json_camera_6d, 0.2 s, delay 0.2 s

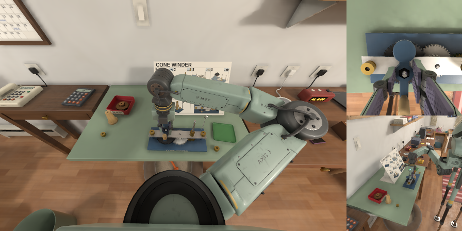R -35 62 536, 0 65 76, 100 2 -2, 27. Base. Head 1 49. Camera 542, 0 -66 -75
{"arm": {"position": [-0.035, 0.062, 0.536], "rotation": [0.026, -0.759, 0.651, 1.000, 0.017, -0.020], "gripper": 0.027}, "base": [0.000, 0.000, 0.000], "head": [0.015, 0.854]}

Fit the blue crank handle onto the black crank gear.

{"arm": {"position": [-0.035, 0.063, 0.537], "rotation": [-0.039, -0.759, 0.650, 0.999, -0.032, 0.022], "gripper": 0.019}, "base": [0.000, 0.000, 0.000], "head": [0.013, 0.854]}
